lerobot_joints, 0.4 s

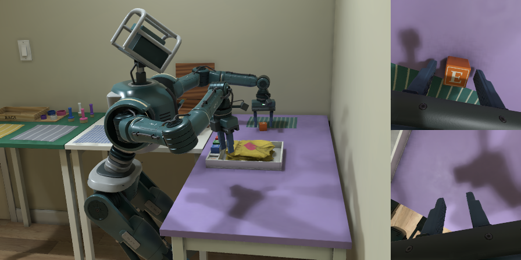R joints 99 46 -79 124 102 -95 35, 365 -132 936, 8 9 -99, 70 -71 -1, 35. L joints 101 74 -109 75 95 -83 -82, 449 546 811, -1 1 -100, -99 -14 0, 62. Torso joints 264. Base. Camera 582 -1645 1497, -20 93 -31, 98 20 -5
{"right_j1.pos": 99.2, "right_j2.pos": 45.8, "right_j3.pos": -78.8, "right_j4.pos": 123.6, "right_j5.pos": 101.6, "right_j6.pos": -94.8, "right_j7.pos": 35.0, "right_grip.pos": 32, "left_j1.pos": 101.4, "left_j2.pos": 74.1, "left_j3.pos": -109.0, "left_j4.pos": 74.6, "left_j5.pos": 94.7, "left_j6.pos": -83.4, "left_j7.pos": -82.4, "left_grip.pos": 57, "t1.pos": 264.4, "forward.pos": 0.0, "left.pos": 0.0, "turn_left.pos": 0.0}

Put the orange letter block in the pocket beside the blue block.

{"right_j1.pos": 99.2, "right_j2.pos": 45.8, "right_j3.pos": -78.8, "right_j4.pos": 123.6, "right_j5.pos": 101.6, "right_j6.pos": -94.8, "right_j7.pos": 35.0, "right_grip.pos": 32, "left_j1.pos": 101.0, "left_j2.pos": 74.1, "left_j3.pos": -109.1, "left_j4.pos": 74.5, "left_j5.pos": 94.7, "left_j6.pos": -82.9, "left_j7.pos": -82.5, "left_grip.pos": 20, "t1.pos": 264.4, "forward.pos": 0.0, "left.pos": -0.3, "turn_left.pos": 0.0}
